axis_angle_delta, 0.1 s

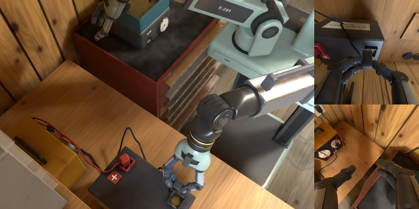R 435 -569 324, 40 -41 -82, -72 -69 0, 50, tips 0 -34 145, 12 33 147, -12 33 147. L 681 -74 262, 49 1 -87, -1 100 1, 18, tips 0 19 145, 12 -17 146, -12 -17 146. Camera 882 12 1030, -40 -31 -86, -60 80 0

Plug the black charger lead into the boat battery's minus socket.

right gripper: 5.0; thumb: 0.0 -0.1 0.1; index: 0.0 0.0 0.0; middle: 0.0 0.0 0.0
left position: 2.0 1.1 -0.8; rotation: 0.04 -1.00 -0.08 0.6; gripper: 0.4; thumb: 0.0 -1.7 -0.7; index: 0.0 1.3 -0.5; middle: 0.0 1.3 -0.5
